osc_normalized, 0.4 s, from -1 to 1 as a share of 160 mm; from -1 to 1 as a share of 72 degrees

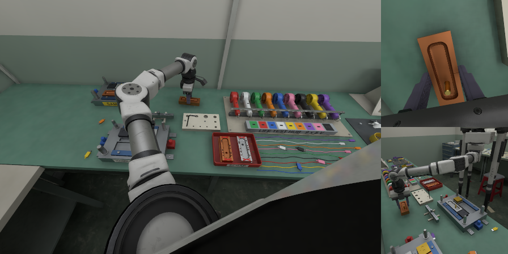R 837 -262 37, -1 -1 -100, -85 52 0, 46. Base. Head -22 52. Camera 242 -29 585, 57 -23 -79, -38 -93 0

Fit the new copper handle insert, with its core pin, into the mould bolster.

[-0.041, 0.066, 0.491, 0.005, 0.015, 0.296, 0.35, 0.000, 0.000, 0.000, 0.000, 0.000]
